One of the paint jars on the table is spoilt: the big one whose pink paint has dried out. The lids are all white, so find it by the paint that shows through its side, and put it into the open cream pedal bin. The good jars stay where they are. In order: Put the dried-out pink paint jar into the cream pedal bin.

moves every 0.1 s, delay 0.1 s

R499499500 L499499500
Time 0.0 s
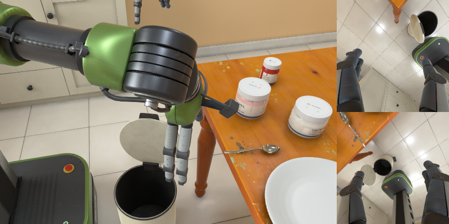C542 R511597337509599505468507406126t500425646i512574647m488574647e418530343 L485598490513599498438506422126t500575645i512426647m488426647e409522476

R502500505500499499500
R506500512500498498500
R512501522500496497500
R518502530499495495500
R523503539499493494500
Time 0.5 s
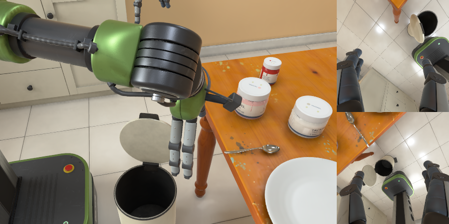C542 R514598342512599505471508405126t500425646i512574647m488574647e419530343 L485598490513599498438506422126t500575645i512426647m488426647e409522476

R527503546499492492500
R529503551499492492500
R530503554498492491500
R530503554498491491500
R530503555498491491500
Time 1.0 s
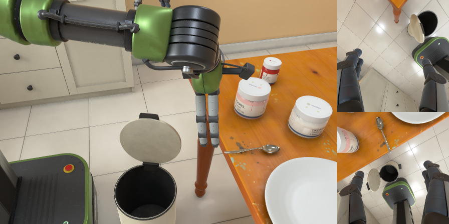C542 R527600363522597504483508402126t500425646i512574647m488574647e426528348 L485598490513599498438506422126t500575645i512426647m488426647e409522476

R530502555497491491500
R529502555497492491500
R527501552497493492500
R524500549497494492500
R521499544497494493500
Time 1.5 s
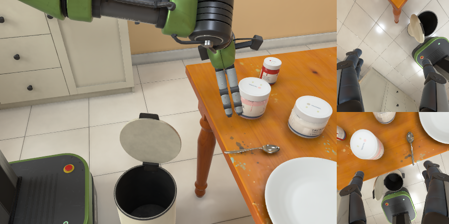C542 R540601387533594503496505400126t500425646i512574647m488574647e438521357 L485598490513599498438506422126t500575645i512426647m488426647e409522476

R517499539497495493500
R514498532497496494500
R511497527498497495500
R507497518498498496500
R502498510499499498500
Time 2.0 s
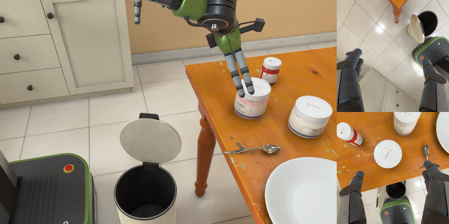C542 R547601402541591502503501400126t500425646i512574647m488574647e448513365 L485598490513599498438506422126t500575645i512426647m488426647e409522476

hold
hold
R498498499
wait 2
R498498499
R497497499
R497497498
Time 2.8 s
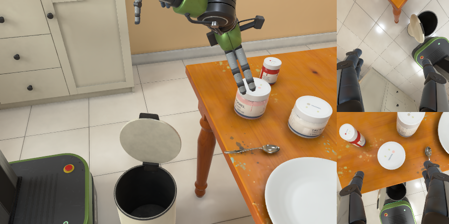C542 R548601404542591501503500400126t500425646i512574647m488574647e449512367 L485598490513599498438506422126t500575645i512426647m488426647e409522476

hold
hold
hold
hold
L499500500
R498498500e501501500 L499502500
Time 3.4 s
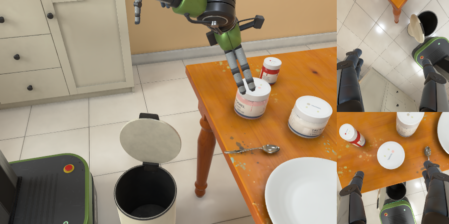C542 R548601404542591501503500400126t500425646i512574647m488574647e448512367 L485598490513599498438506422126t500575645i512426647m488426647e409522476

Re499506500 L499504500
Re497510499 L498506500e502506501
Re497513499 L498508499e502509501
Re496515499 L499510499e502511501
Re496518499 L499513499e503512501
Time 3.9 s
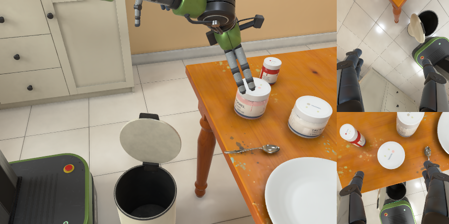C542 R547600404542591501503500400126t500425646i512574647m488574647e446516366 L485600490513599497438506422126t500575645i512426647m488426647e409524476

Re495520499 L499515500e503514501
Re495522499 L499517500e502516501
R499498499e495524499 L499518500e502518501
Re496525499 L499520500e502520501
Re497526499 L499521499e502521501
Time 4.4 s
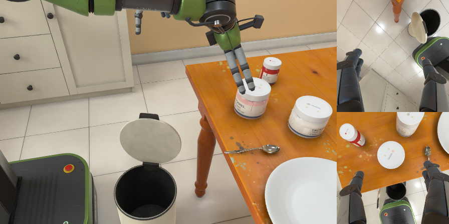C542 R547600404542591501503500400126t500425646i512574647m488574647e443526365 L485608490513599498438506422126t500575645i512426647m488426647e409531476

Re497527499 L499523499e502523501
Re498527499 L499524499e502524501
R499499500e499527500 L499525500e502524501
Re500526500 L499526500e503524501
Re500526500 L499527500e503524501
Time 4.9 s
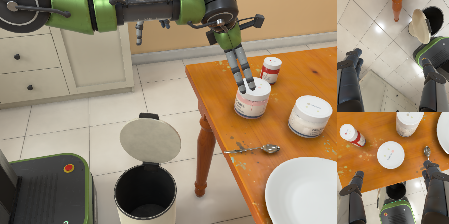C542 R547600404542591501503500400126t500425646i512574647m488574647e440539365 L485619490513599497438506422126t500575645i512426647m488426647e409542476

Re501525500 L499527500e503524501
Re502525500 L499527500e503524501
Re502524500 L499528500e503524501
Re503524500 L499528499e503524501
Re503523501 L499527499e503524501
